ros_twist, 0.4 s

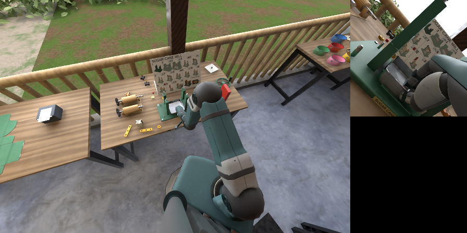R 463 401 797, 34 25 -91, 61 68 41, 0, tips 15 43 122, 21 54 125, 4 54 124. Base. Head 26 61. Camera -1 202 1626, 44 21 -87, 44 -90 0

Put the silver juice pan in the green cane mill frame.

twist: {linear: {x: -0.003, y: 0.005, z: 0.006}, angular: {x: 0.00, y: 0.00, z: 0.00}}
gripper: {position: 0.000}
thumb: {thumb_x: 0.000, thumb_y: 0.000, thumb_z: 0.000}
index: {index_x: 0.000, index_y: 0.000, index_z: 0.000}
middle: {middle_x: 0.000, middle_y: 0.000, middle_z: 0.000}
cmd_vel: {linear: {x: 0.000, y: 0.000}, angular: {z: 0.000}}
head: {pan: 0.00, tilt: 0.00}
